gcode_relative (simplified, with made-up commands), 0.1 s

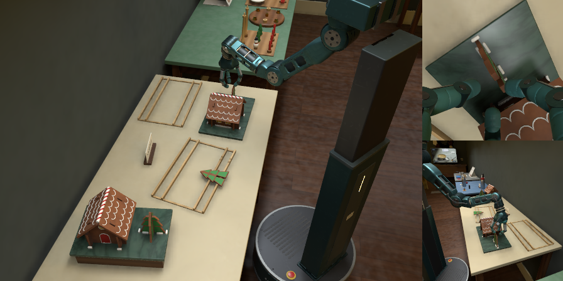R 586 48 123, -15 -1 -99, -89 44 12, 31, tips 0 -24 152, 21 12 152, -20 12 152. Base. Camera -665 1169 1284, 58 -46 -68, -62 -78 0

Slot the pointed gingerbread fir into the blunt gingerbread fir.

G91 G1 X4.9 Y15.7 Z11.5 A2.7 B-0.2 C-4.7 S40.5
